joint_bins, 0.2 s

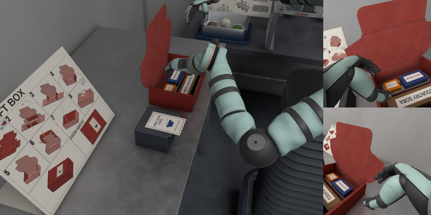R joints 37 63 -19 97 105 -59 35, 558 -253 990, 1 58 -81, 97 20 15, 49, tips 13 9 105, 17 70 105, 3 70 105. L joints 51 42 -41 110 57 -76 101, 547 57 955, 10 -55 -83, -99 -9 -6, 49, tips 13 -8 104, 18 -69 105, 3 -70 105. Torso joints 245. Base. Camera 363 893 1556, 22 -71 -67, -96 -28 -1

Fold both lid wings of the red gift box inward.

129 123 129 119 123 140 144 154 128 128 128 128 128 128 128 128 128 110 147 145 137 134 152 120 153 128 128 128 128 128 128 128 128 128 128 128 128 128
